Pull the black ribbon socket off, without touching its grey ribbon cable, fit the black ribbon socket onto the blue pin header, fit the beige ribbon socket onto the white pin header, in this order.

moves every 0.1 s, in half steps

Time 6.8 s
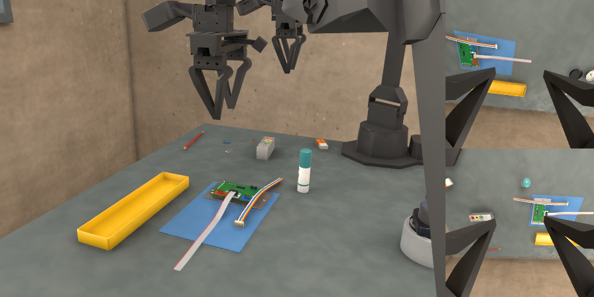C520 R536535462501600501471501404066 L502539389500600499470499405066

R500488500497500503462 L501482497505500503500
R493504492497492503500
R481526479494480502500
R462552466493462504500
R449574455491446505500
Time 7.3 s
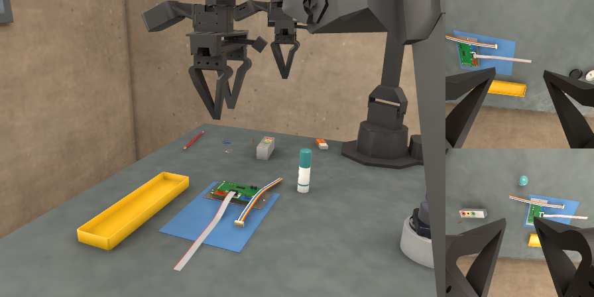C520 R532539459500600498483498401034 L502539389500600499470499405066

R445582452490432507500
R445580450488426508500
R447578451486424510500
R448576453487424512500
R451574456488424514500
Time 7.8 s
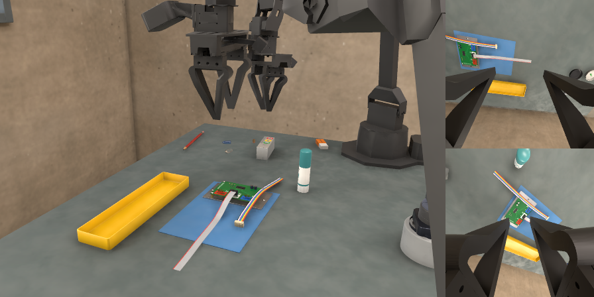C520 R523553451497600491530492405028 L502539389500600499470499405066

R451574456488424516500
R451576456489424518500
R449580457489426520500
R450584455490428522500
R454588453492432521500
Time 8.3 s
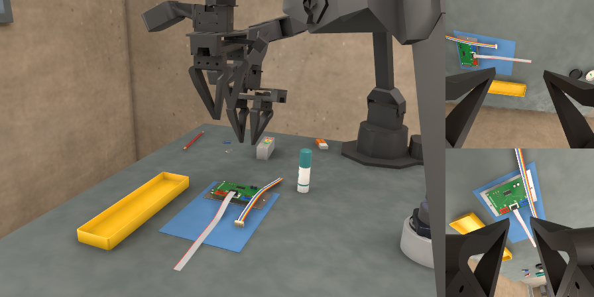C520 R513571441493598480579494439028 L502539389500600499470499405066

R460586458493444519500
R468580464496456516500
R477566472497472511500
R485552479
R492532488
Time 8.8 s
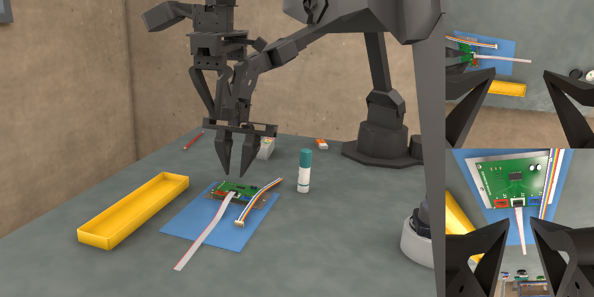C520 R507585436490597477592500460028 L502539389500600499470499405066

R496516493
hold
hold
hold
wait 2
R498504501501498502497
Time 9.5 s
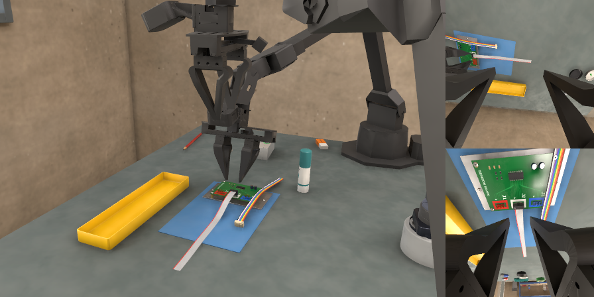C520 R507587435490597477592500460028 L502539389500600499470499405066

R499514504503498501497
R499522509504498501500
R499524509
R498524507502500499500
R497522503
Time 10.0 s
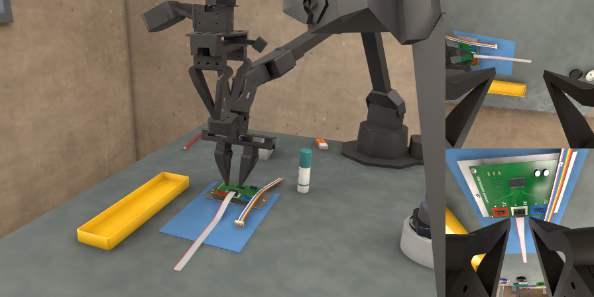C520 R507591436491597479592500461025 L502539389500600499470499405066

R499520503
R498516501
hold
R497504499
hold
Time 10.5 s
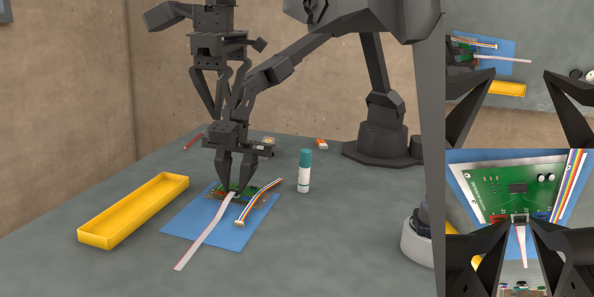C520 R507595437491597479592500461025 L502539389500600499470499405066

hold
R495486497497500503500
R492478496497500505475
R492476496
hold
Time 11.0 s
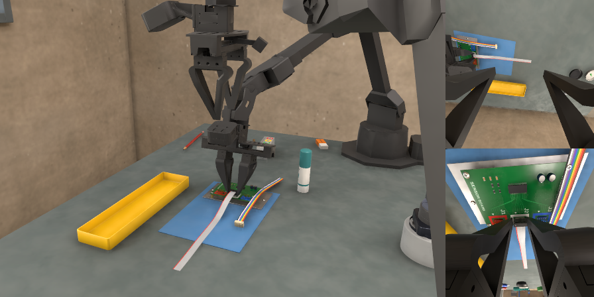C520 R507595437491597479592500461019 L502539389500600499470499405066

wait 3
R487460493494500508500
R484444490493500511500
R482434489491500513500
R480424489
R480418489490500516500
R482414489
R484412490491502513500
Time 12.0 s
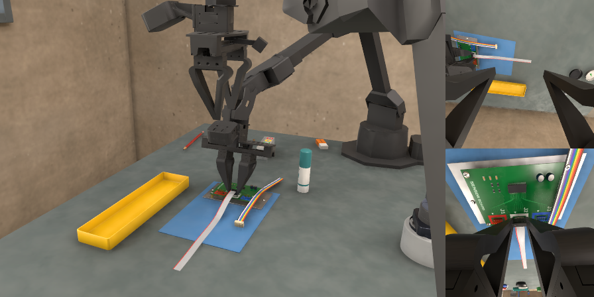C520 R508595437492598480592500461017 L502539389500600499470499405066

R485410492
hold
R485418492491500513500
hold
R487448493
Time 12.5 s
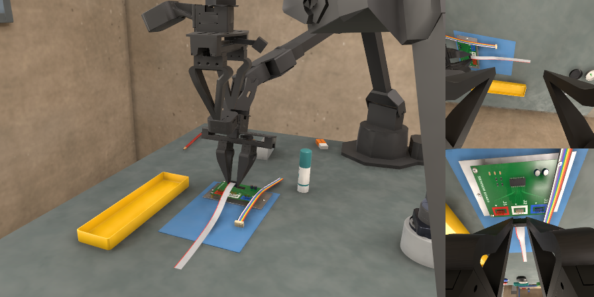C520 R507590436491597479592500461017 L502539389500600499470499405066

hold
R491450492
R505450488
R522452483
R535454479496500508500
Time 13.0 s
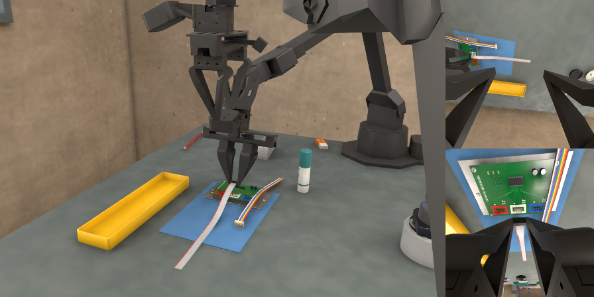C520 R508589436490597479592501461017 L502539389500600499470499405066

R541460477
R532482482499498503500
R520504490500498500500
R506508494
R501510497
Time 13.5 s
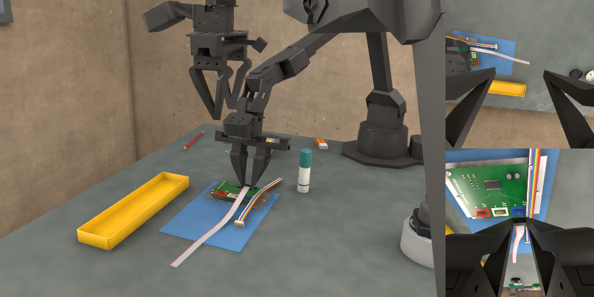C520 R514590434491598480592500462017 L502539389500600499470499405066

hold
hold
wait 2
R499496496
hold
hold
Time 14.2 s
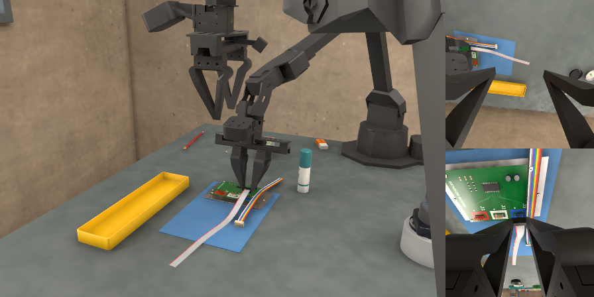C520 R515592434492598480592500461017 L502539389500600499470499405066

R494476495488500510500
R490458495481502519500
R488452495475504522500
R486446496474504525500
R489454497479504519500
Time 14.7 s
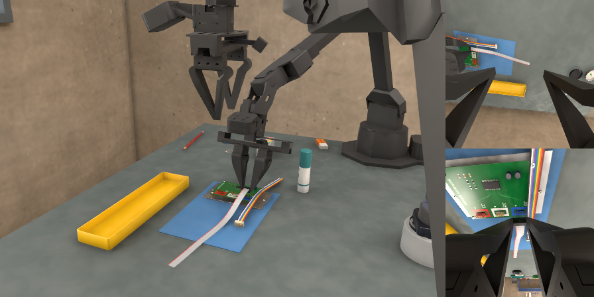C520 R514591433485595471592503461017 L502539389500600499470499405066

hold
hold
R492460496
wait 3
R494478494497500505500
R496494493501500502500
R498502494502500499500
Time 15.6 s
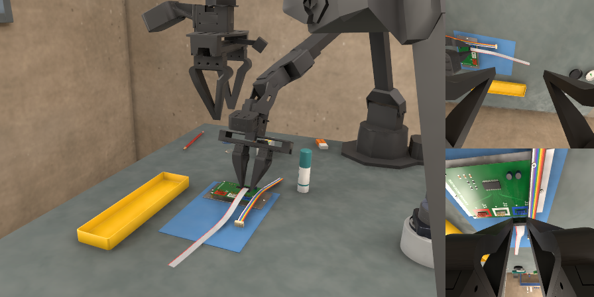C520 R514591434483594469591503459017 L502539389500600499470499405066

R500508494
R501508496
R498504494
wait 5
R498494494497500505500
R496484493494500508500
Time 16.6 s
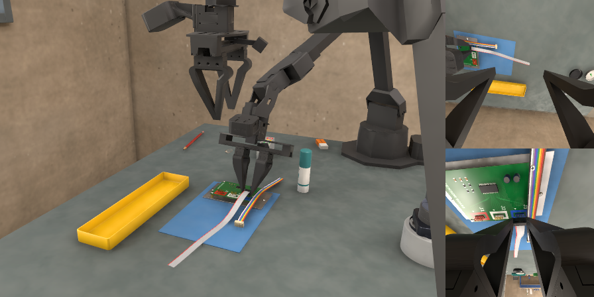C520 R514593434484594470591503460017 L502539389500600499470499405066

R496482493
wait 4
R499498498500500500500
R503512503503500495500
R506522505505500494500
R508530506506500492500
R511536509506500492500
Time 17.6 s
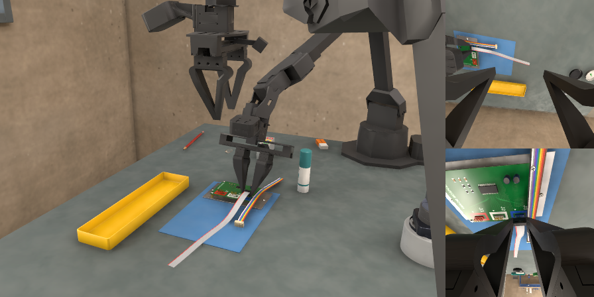C520 R515593434483594470592503460017 L502539389500600499470499405066

R514542510507500489500
R519552513509500489500
R522560516510500486500
R522562516
R522560516
R519552513509500489500
R513538509506500492500
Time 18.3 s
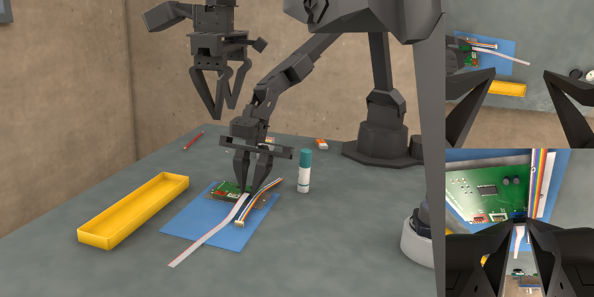C520 R515594434483594470592503460017 L502539389500600499470499405066

R505518503503500497500
R497500499500500500500
R497498497498500501500
R495496497
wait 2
R506516505503502497500
R514534510508500491500
R517542514510500486500
R519548515512500486500
R521550514509500489500
R523548514504500492500
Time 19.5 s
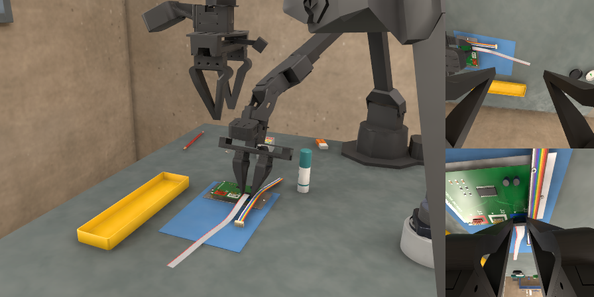C520 R514595434484594471592503460017 L502539389500600499470499405066

R524550516506498492500
R524550516509498489500
R524550516
R524548516
R519540513509498489500
R513528509506500492500
R506508505503500497500
R497492499500500500500
R497488499
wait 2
R497488499499500503510
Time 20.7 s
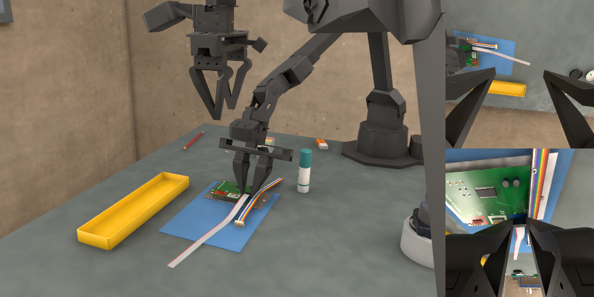C520 R514595434484594470592503460017 L502539389500600499470499405066

R497488499499500503508
hold
R499488496
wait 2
R493448492495506504506 L504472474508500504500
R490418486492516500500 L509464449509500503500
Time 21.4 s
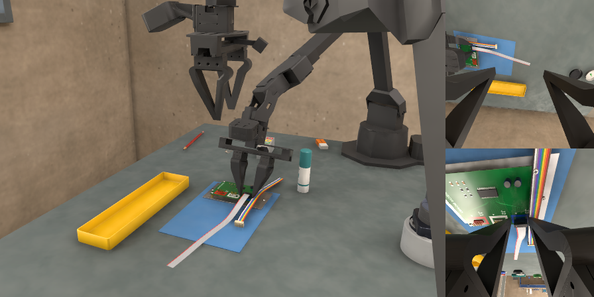C520 R514595434484594470591503459028 L502540389500600498470498405066

R490416480492540488500 L515458418512500505500
R488424474493564477500 L518456396
R489436472495584470500 L523464384
R491446471496592468500 L526472379512500505500
R491458471499594469500 L527476385
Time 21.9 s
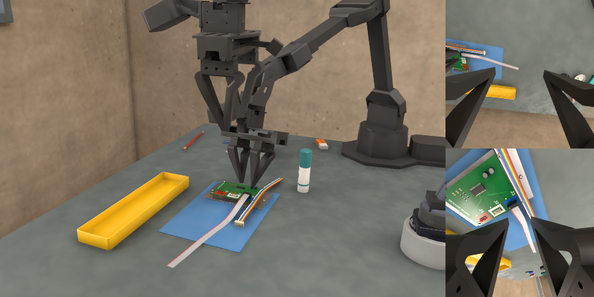C520 R514586431489596474564487424030 L506538372500600500470500405066

R491464471501596470500 L523480392
R491468471504598472500 L522482408
R491472471505598475500 L518484423
R492474469506598477500 L515484439
R492476469507600481500 L511486455
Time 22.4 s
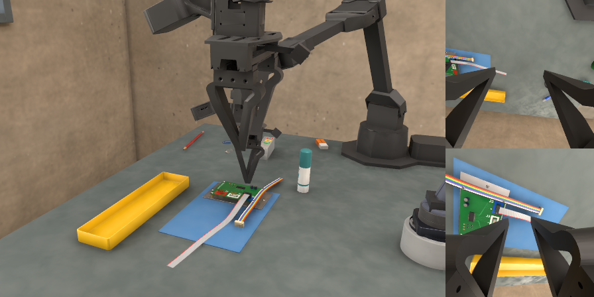C520 R513583427494598484496483401030 L510538355499600501470501405066

R492478469508600485500 L508486470
R492482469510600486500
R492484469511600488500
R492488469512602492500
R492490469511602496500 L500484494
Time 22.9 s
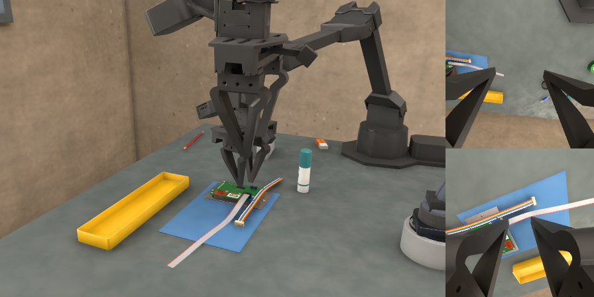C520 R512582422498600495430495429030 L510538352499600501470501404066

R492494467512602498500
R492496467513600500500
R492500469513600502500
R494504473513596507500
R495508476511588509500
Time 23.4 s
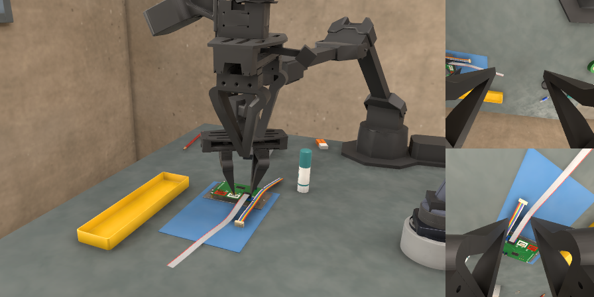C520 R511584417499600505401500485030 L510538352499600501470501404066

R495510478509576510500
R497510482507562508500
R498514486504544507500
R500516492504526505500
R498510494
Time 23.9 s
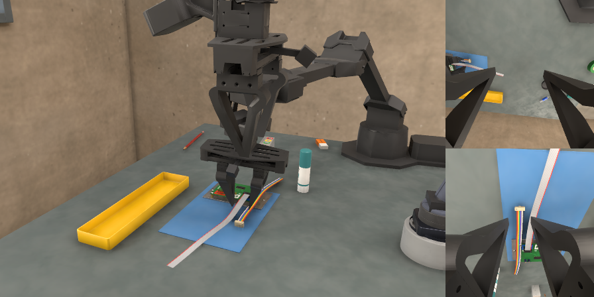C520 R511590414500599513406495533030 L510538352499600501470501404066

hold
hold
hold
hold
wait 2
R488496489496508499497
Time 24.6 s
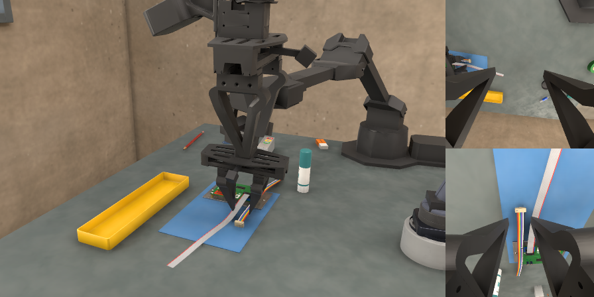C520 R511591414500599514406495535030 L510538352499600501470501404066

R483504484495512497500
R483496486495512497500
R485480492492508502500
R490478495
R492482496
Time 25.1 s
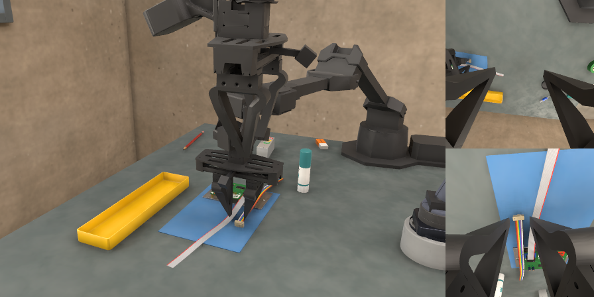C520 R509594413503599512408498540027 L510538352499600501470501404066

R493482498
hold
hold
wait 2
R497486497499498503500
R499502496502498499500
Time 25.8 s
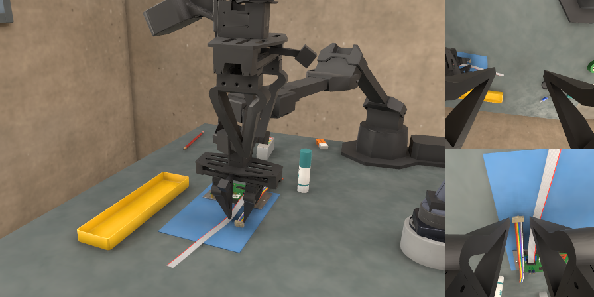C520 R509595413503599513408498540027 L510538352499600501470501404066

R501508497504496499500
R504510499506494498500
R501500497
hold
hold
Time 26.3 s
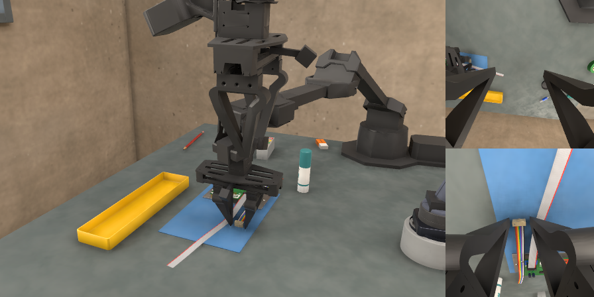C520 R510598413505599516407498538027 L510538352499600501470501404066

hold
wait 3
R496484495
R494480495497500503473
R494478495
hold
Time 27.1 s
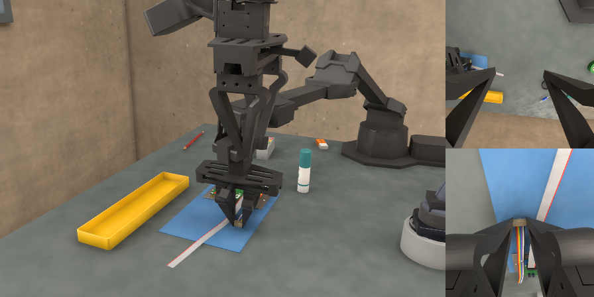C520 R510598413505599516407498538017 L510538352499600501470501404066

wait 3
R488444489490500509500
R481406481484496515500
R475368474477472522500
R472332469470444526500
R474318468468416526500
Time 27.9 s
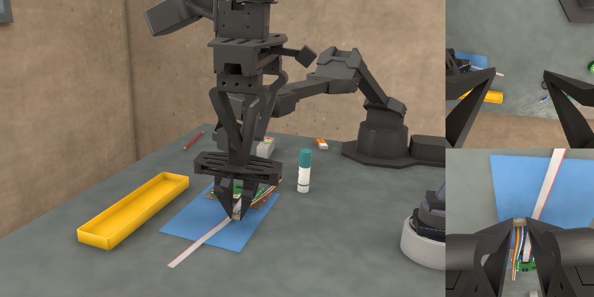C520 R508591411500599511404497526017 L510538352499600502470501404066

R482326470472402525500
R492346475477394522500
R496360480481392520500
R498368486486390521500
R494372494486390523500
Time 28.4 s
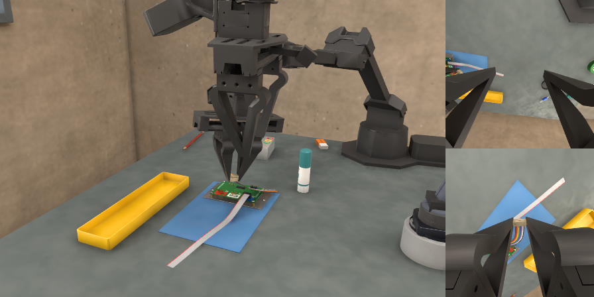C520 R506572407489599495411488456017 L510538352499600502470501404066

R491376499487390527500
R490380503488390529500
R490384507490392530500
R489386512491392532500
R488388516492394534500
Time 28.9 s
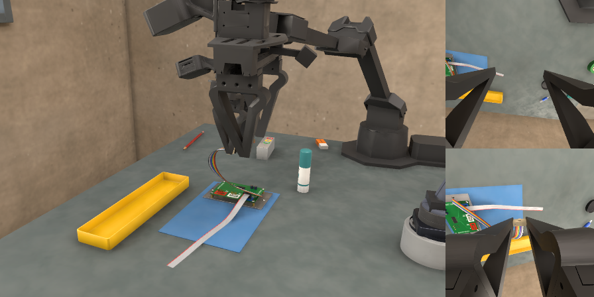C520 R504560407486597482470479407017 L510538352499600502470501404066

R486390517493394538500
R487392519493394540500
R488394521494394542500
R488396523496396543500
R489398524495398545500
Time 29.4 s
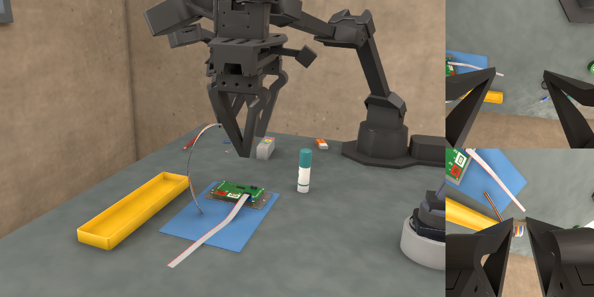C520 R502551409485595472540480411017 L510538352499600502470501404066

R489402524495404545500
R491404524495414544500
R494414521495430537500
R497424518495448531500
R500432513494468523500
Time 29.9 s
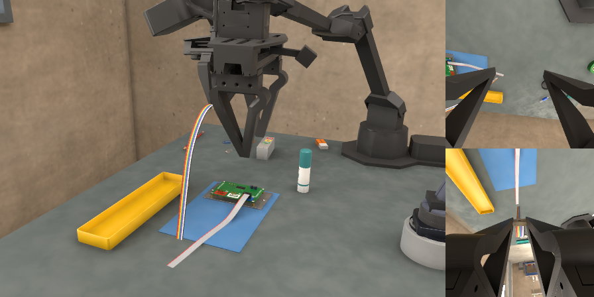C520 R499544413484592463589497455017 L510538352499600502470501404066

hold
hold
hold
hold
hold
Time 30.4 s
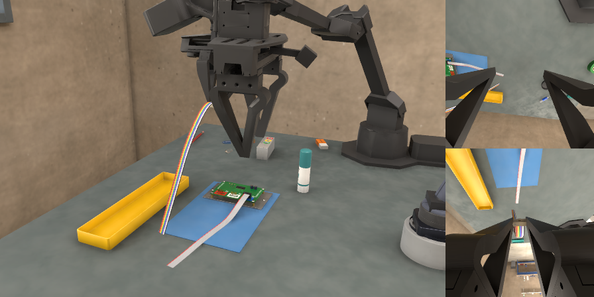C520 R498543413485591463592500461017 L510538352499600502470501404066

hold
hold
hold
hold
hold
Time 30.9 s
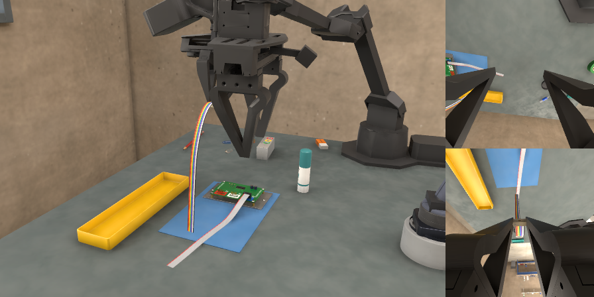C520 R498543413484591463592500461017 L510538352499600502470501404066

hold
hold
hold
hold
hold
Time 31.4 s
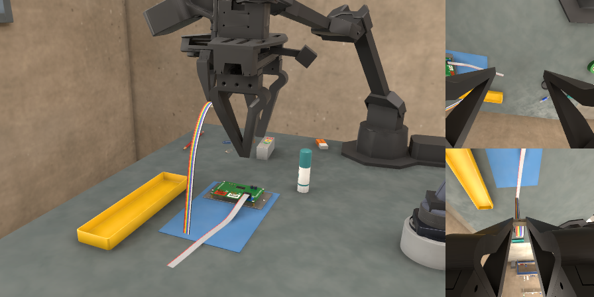C520 R498543413484591463592500461017 L510538352499600502470501404066

hold
hold
hold
hold
hold
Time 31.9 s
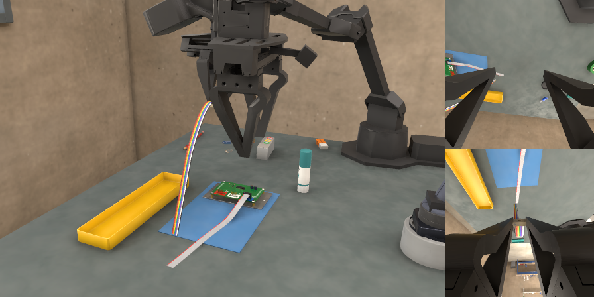C520 R498543413484591463592500461017 L510538352499600502470501404066

hold
hold
hold
hold
hold
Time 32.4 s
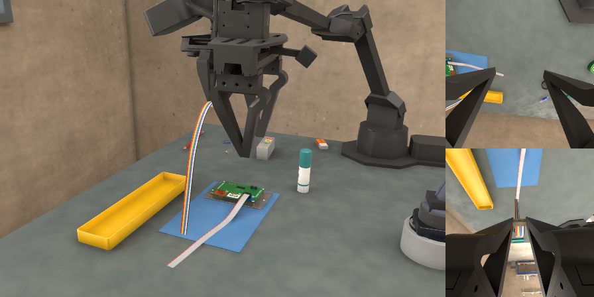C520 R498543413484591463592500461017 L510538352499600502470501404066

hold
hold
hold
hold
hold
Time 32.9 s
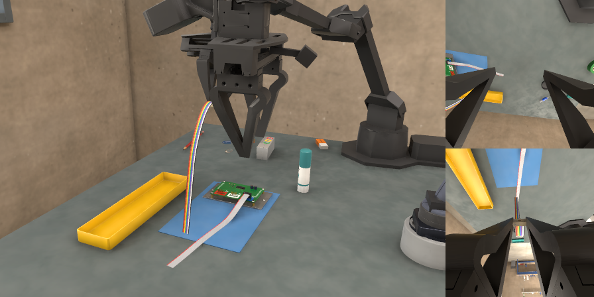C520 R498543413484591463592500461017 L510538352499600502470501404066

hold
hold
hold
hold
hold
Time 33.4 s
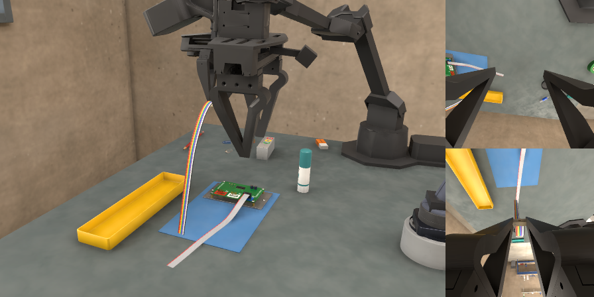C520 R498543413484591463592500461017 L510538352499600502470501404066

hold
hold
R508462519
R511482534
R516508554
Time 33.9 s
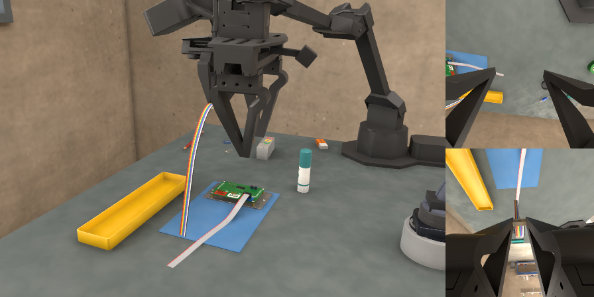C520 R499545415484591462592500461017 L510538352499600502470501404066

R519524567494500508500
R523538575504502505500
R523552575515504500500
R526574565527506492500
R526592557535504485500
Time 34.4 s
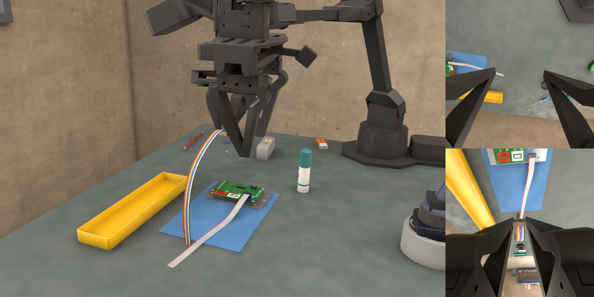C520 R503561427487595470592500460017 L510538352499600502470501404066

R522588545539502484500
R519590536543500483500
R517588528541498483500
R513580521536496487500
R506568513527496492500
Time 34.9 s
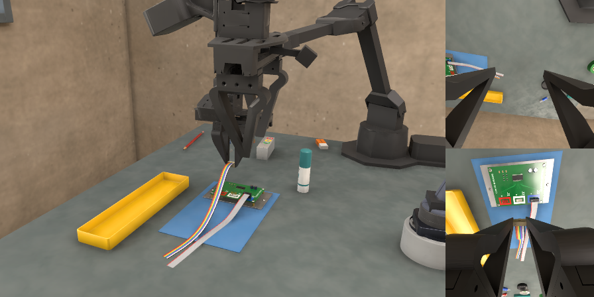C520 R506580435499600497592500460017 L510538352499600502470501404066

R504560507519496494500
R501546502511498496500
R500532500
R499516498
hold
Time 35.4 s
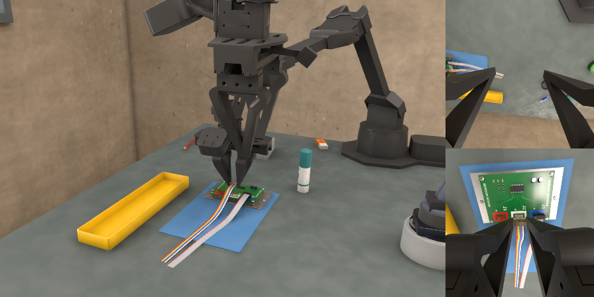C520 R507591437503600506592500461017 L510538352499600502470501404066

hold
hold
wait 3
R496500501
R495506504
R495510504
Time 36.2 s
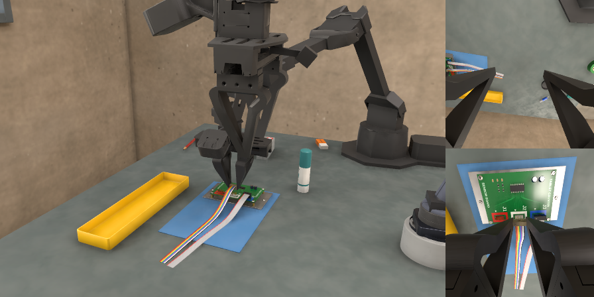C520 R507592437503600506592500461017 L510538352499600502470501404066

R495510504
hold
hold
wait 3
R498506501498500501500
R502512499496498499500
